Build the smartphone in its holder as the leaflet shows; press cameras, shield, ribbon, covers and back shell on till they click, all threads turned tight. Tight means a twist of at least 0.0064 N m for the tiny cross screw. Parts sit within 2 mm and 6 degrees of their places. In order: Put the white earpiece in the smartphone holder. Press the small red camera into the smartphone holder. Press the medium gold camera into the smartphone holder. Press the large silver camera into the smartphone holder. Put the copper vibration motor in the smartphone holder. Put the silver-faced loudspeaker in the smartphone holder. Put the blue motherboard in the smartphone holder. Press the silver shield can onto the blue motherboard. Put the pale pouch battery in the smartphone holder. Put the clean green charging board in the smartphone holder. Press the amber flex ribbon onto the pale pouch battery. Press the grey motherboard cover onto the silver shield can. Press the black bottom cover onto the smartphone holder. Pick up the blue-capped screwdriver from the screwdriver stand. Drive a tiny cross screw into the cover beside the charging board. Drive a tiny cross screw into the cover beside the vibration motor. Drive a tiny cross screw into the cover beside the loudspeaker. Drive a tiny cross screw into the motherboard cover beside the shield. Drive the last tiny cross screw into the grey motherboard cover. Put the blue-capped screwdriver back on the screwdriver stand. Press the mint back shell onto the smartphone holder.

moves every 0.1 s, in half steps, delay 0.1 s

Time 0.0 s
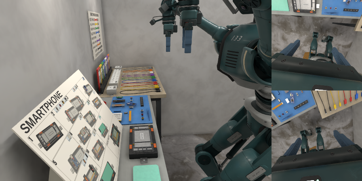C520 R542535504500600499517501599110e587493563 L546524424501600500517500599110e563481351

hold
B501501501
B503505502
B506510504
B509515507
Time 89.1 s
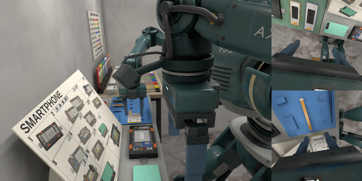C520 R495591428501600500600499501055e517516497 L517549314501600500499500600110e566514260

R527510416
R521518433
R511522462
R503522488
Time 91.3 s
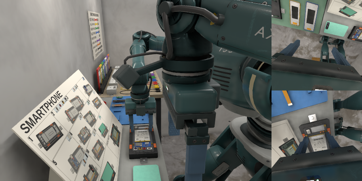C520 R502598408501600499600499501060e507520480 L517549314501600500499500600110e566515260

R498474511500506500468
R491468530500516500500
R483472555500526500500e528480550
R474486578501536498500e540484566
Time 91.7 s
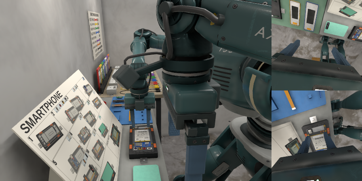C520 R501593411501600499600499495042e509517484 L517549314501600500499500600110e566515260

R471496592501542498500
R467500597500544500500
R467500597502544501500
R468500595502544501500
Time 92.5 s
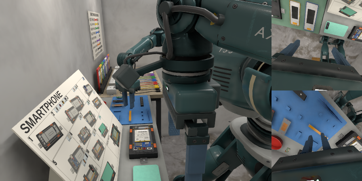C520 R487591452501600499577499436028e531519511 L517549314501600500499500600110e566515260

R467498597502544501500
R467498597502546501500
R468500595500546500500
R468500595500544500500
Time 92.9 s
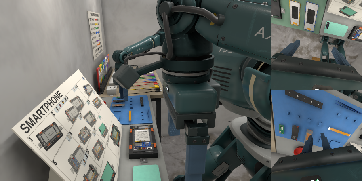C520 R481591471501600499554499416028e539520517 L517549314501600500499500600110e566515260

R468500595503544499500
R467500594503544499500
R470506585500540500500
R476520572500532500500
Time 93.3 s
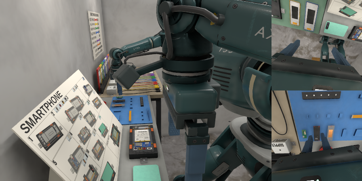C520 R473591495501600500518499402028e543522519 L517549314501600500499500600110e566515260

R484528546502520501500
R491528518502508501500e493500496
R498520503
hold
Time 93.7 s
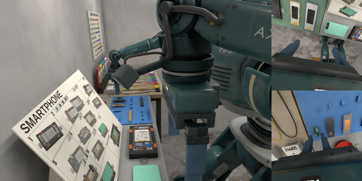C520 R470596506501600499501499400028e541523518 L517549314501600500499500600110e566515260

hold
hold
R498514499
R498524499502500501500
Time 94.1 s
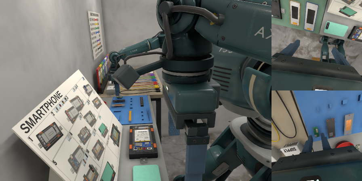C520 R469597506501600500502500400028e541523518 L517549314501600500499500600110e566515260

R500522500
R500514500
hold
R500502500
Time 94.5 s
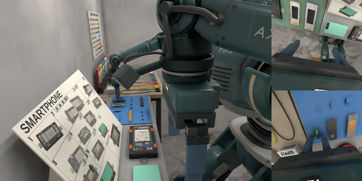C520 R469601505501600500502500400028e540524518 L517549314501600500499500600110e566515260

R500500500499500502494
hold
R500500500500500500500
R500500500500500500494
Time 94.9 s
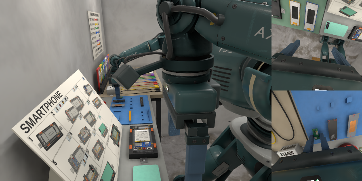C520 R469602506500600500502500400022e541524518 L517549314501600500499500600110e566515260

hold
R500500500500500500494
hold
hold
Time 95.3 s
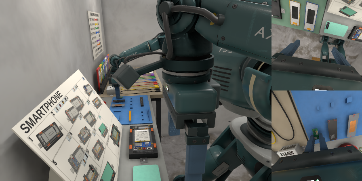C520 R469602505500600500502500400017e540524518 L517549314501600500499500600110e566515260

hold
hold
R500488500
R501474498
R507456485
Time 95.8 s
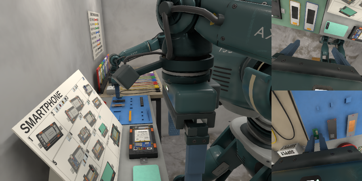C520 R469601505500600500502500400016e541524518 L517549314501600500499500600110e566515260

R513448466
R522464436501498498500
R532488412
R536500401
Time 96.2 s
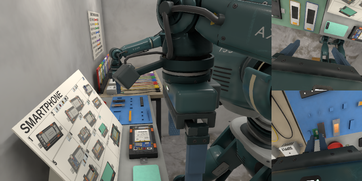C520 R473591495500600501502501400016e543522519 L517549314501600500499500600110e566515260

R536500398e486490492
R536500398e479488488
R536500401500502500500e474490485
R537502399e465488477
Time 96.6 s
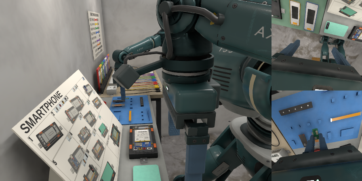C520 R481591472500600501502501400016e540520517 L517549314501600500499500600110e566514260

R537502399
R537500399
R535500399
R534500401
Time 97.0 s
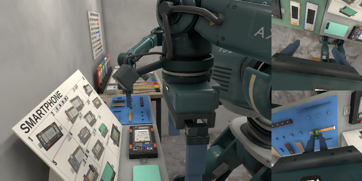C520 R489591450500600501502501400016e531518511 L517549314501600500499500600110e566515260

R536500401e445486444
R536500401e444484434
R536502401e444490427
R530510411e450502428
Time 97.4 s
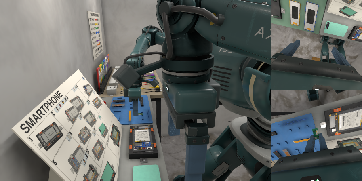C520 R497591427500600501502501400016e519515498 L517549314501600500499500600110e566515260

R525518427e461504437
R514524457e476512462
R503524488e491514488
R500516500
